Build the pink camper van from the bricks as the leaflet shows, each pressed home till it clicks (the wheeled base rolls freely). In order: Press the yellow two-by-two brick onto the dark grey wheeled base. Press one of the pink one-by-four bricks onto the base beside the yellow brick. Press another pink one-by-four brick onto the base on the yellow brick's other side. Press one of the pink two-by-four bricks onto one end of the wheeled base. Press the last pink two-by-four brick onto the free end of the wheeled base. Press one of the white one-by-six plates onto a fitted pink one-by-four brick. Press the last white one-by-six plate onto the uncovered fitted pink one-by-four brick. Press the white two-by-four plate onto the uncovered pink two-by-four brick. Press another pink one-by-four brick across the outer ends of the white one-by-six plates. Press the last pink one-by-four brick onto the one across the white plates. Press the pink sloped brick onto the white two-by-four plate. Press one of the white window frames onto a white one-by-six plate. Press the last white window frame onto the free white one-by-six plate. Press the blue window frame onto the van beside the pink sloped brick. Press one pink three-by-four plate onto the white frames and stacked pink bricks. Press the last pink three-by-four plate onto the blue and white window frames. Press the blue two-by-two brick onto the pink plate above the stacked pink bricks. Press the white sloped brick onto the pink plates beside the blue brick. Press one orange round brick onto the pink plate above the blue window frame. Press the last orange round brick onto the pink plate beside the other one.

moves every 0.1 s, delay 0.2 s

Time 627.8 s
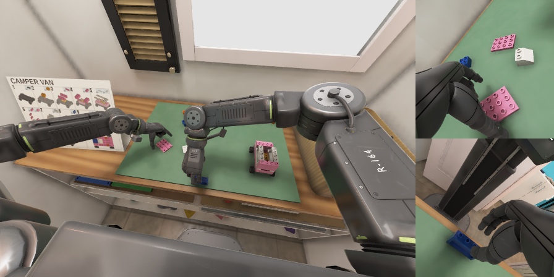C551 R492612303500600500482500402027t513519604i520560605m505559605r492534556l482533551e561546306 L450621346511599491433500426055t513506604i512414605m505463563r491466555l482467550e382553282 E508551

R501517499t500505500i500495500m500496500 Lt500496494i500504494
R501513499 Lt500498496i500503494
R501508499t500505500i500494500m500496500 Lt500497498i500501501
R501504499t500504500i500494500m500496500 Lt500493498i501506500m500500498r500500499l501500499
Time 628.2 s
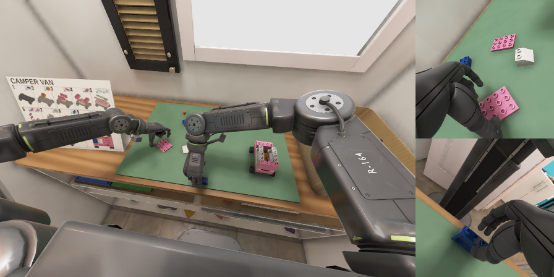C551 R492619303500600500482500402023t513521604i520557606m505558605r492534556l482533551e560550306 L450621346511599491433500426037t513495596i513426597m505463563r491466555l482467550e382553282 E508551

Rt500504500i500494500m500496500 Lt500499500i500501500m500500499r500501500l501500500
Rt500504500i500494500m500496500 Lt500496500i500506498m500500499r500500499l500500499
Rt500499500i500499499m500496500 Lt501493500i501509498m500500497r500500497l500500498
Rm500496500 Lt500490499i501510497
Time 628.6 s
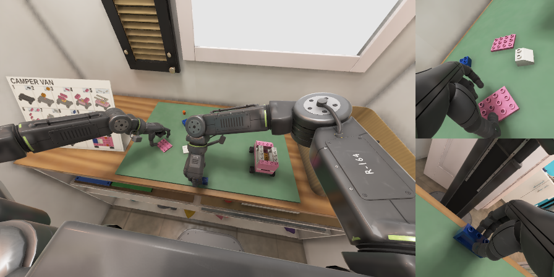C551 R493620303500600500482500402014t513526605i520552606m505553605r492534556l482533551e560551306 L450621346511599491433500426031t513490594i513430596m505463561r491466555l482467549e382553282 E508551

Rt500503499i500497499m501500500 Lt500492499i501507498l501499498
Rt501512497i499493499m500499499r500500499l501500499 Lt499506499i499493499m500500503r500500503l500500502
Rt501518495i498491498m500496498r500500497l501500498 Lt500509498i499490498l500500501
Rt502520493i498489496m499492496 Lt500510499i499490500r500500502l500500501
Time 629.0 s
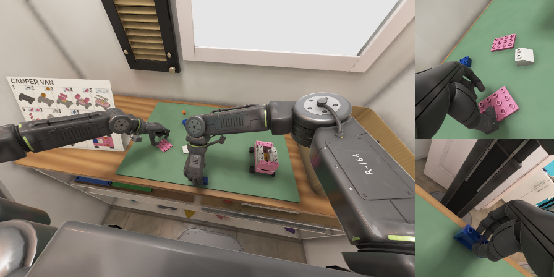C551 R493620303500600500482500402013t513525605i520550605m505551605r492534556l482533551e560551306 L450621347511599491433500426017t513482593i514440594m505463559r492466552l482466547e382553282 E508551

R503496500500503500500l501500498e502494500 Lt500506500r500500501l500500501
R506489501500508500500i498488496r500500498l501500498
R511482503500515500500r500500498
R517478506500523500500r500500498l500500498
